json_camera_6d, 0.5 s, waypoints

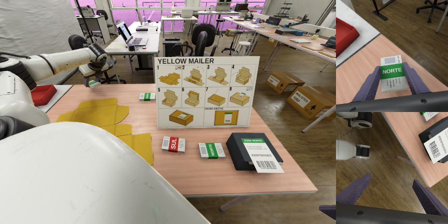R 278 232 209, 10 63 77, 66 -62 42, 110. L -460 -178 729, -58 32 75, 55 -53 65, 57. Base. Head 42 44. Camera 1241, 0 -72 -70
{"right": {"position": [0.278, 0.232, 0.209], "rotation": [-0.743, -0.466, 0.481, 0.661, -0.622, 0.418], "gripper": 0.110}, "left": {"position": [-0.460, -0.178, 0.729], "rotation": [-0.600, -0.789, -0.129, 0.553, -0.526, 0.646], "gripper": 0.057}, "base": [0.000, 0.000, 0.000], "head": [0.733, 0.769]}

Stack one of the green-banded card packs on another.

{"right": {"position": [0.278, 0.233, 0.209], "rotation": [-0.743, -0.466, 0.480, 0.661, -0.623, 0.418], "gripper": 0.110}, "left": {"position": [-0.384, -0.185, 0.721], "rotation": [-0.297, -0.931, 0.214, 0.919, -0.218, 0.327], "gripper": 0.052}, "base": [0.000, 0.000, 0.000], "head": [0.730, 0.769]}
